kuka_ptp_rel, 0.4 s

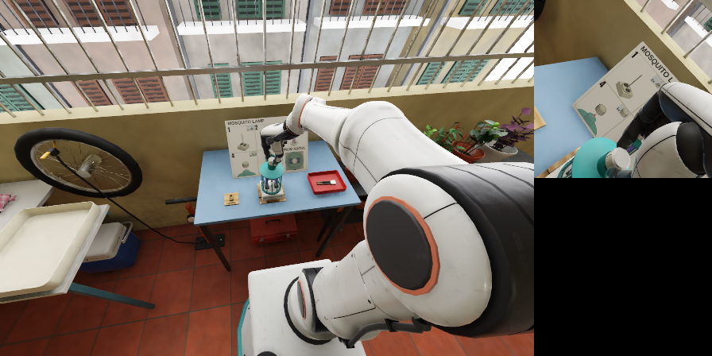R joints 5 -8 121 17 44 -58, 553 43 1112, -1 0 -100, 91 41 0, 13, tips 21 43 176, 22 90 177, 9 64 89, -14 60 80, -31 59 73. Torso joints 551. Base. Head -9 49. Camera 18 145 1615, 65 -10 -75, -15 -99 0

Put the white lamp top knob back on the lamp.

PTP_REL {A1 -6.11, A2 -2.57, A3 2.46, A4 -22.13, A5 -6.86, A6 41.45}
GRIP(0.0)
